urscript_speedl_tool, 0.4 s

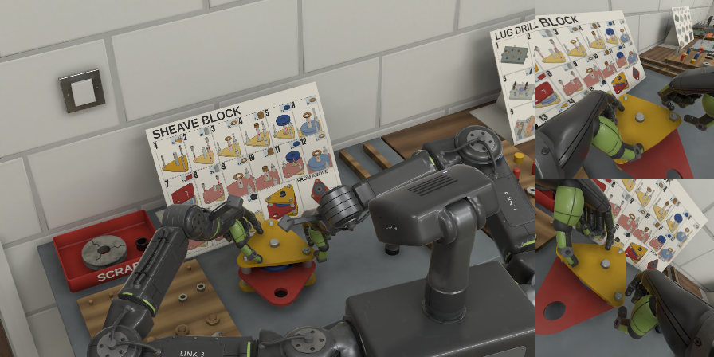R 48 1096 1207, 0 100 -1, -29 1 96, 11, tips 18 29 106, 17 66 108, 6 43 74, -10 41 66, -21 39 59. L -73 1083 1227, 56 83 -2, -8 4 -100, 49, tips 22 -2 123, 15 -89 124, 6 -44 74, -10 -40 66, -21 -39 59. Base. Camera 1178, -3 60 80, 100 5 0

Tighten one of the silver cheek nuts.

speedl(in_tool([0.043, 0.000, 0.000, 0.00, 0.00, 0.00]), a=5) # right
rq_move(226) # right
set_thumb([0.000, 0.000, 0.000]) # right
set_index([0.000, 0.000, 0.000]) # right
set_middle([0.000, 0.000, 0.000]) # right
set_ring([0.000, 0.000, 0.000]) # right
set_little([0.000, 0.000, 0.000]) # right
speedl(in_tool([-0.001, 0.002, -0.001, 0.00, 0.00, 0.00]), a=5) # left
rq_move(123) # left
set_thumb([0.008, -0.009, 0.001]) # left
set_index([0.000, 0.000, 0.000]) # left
set_middle([0.000, 0.000, 0.000]) # left
set_ring([0.000, 0.000, 0.000]) # left
set_little([0.000, 0.000, 0.000]) # left
set_base([0.000, 0.000, 0.000])
